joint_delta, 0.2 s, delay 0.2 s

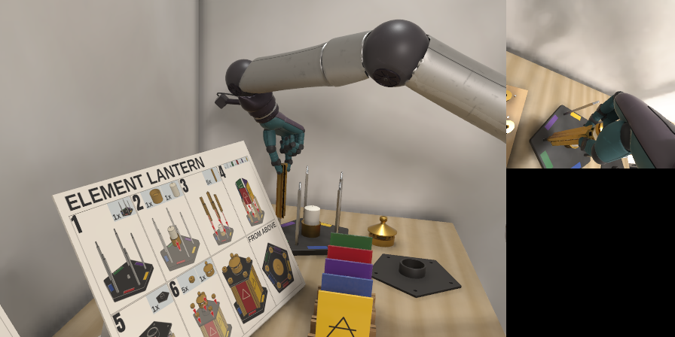R joints -8 66 -56 54 12 87 84, 582 -238 972, -19 10 -98, -48 -88 1, 6, tips 17 32 124, 17 61 125, 6 45 62, -11 43 56, -22 42 51. Torso joints 684. Base. Camera 432 821 1255, 20 -94 -26, -98 -21 3

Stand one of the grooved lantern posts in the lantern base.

R498524512516507464511494t503530487i504472487m500500500r500500500l501500500
